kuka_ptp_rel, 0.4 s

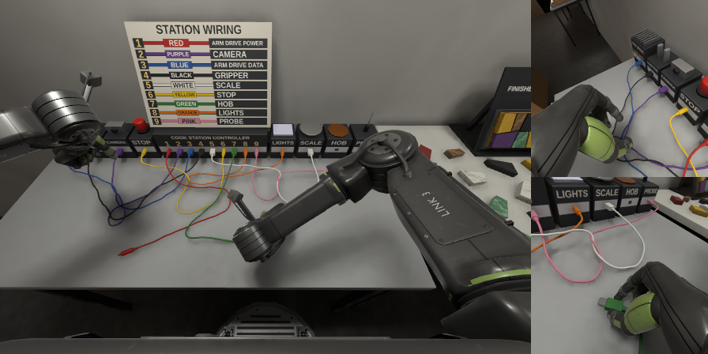R joints 79 3 -122 109 -139 101 2, 400 -9 835, 36 22 -91, 56 -83 2, 5, tips 16 33 124, 16 61 125, 7 45 63, -10 43 56, -22 42 51. L joints 102 70 -104 116 -127 97 -43, 476 415 1029, 35 -4 -94, -7 -100 2, 15, tips 14 -25 124, 15 -68 126, 6 -43 74, -10 -40 66, -21 -40 59. Torso joints 450. Base. Head 0 51. Camera 99 3 1413, 62 0 -78, 0 -100 0

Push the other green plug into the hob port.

R: PTP_REL {A1 3.91, A2 4.07, A3 3.25, A4 4.01, A5 3.24, A6 0.49, A7 -1.03}
R: GRIP(0.0)
L: PTP_REL {A1 0.01, A2 -0.03, A3 0.00, A4 0.04, A5 0.01, A6 0.05, A7 0.04}
L: GRIP(15.6)
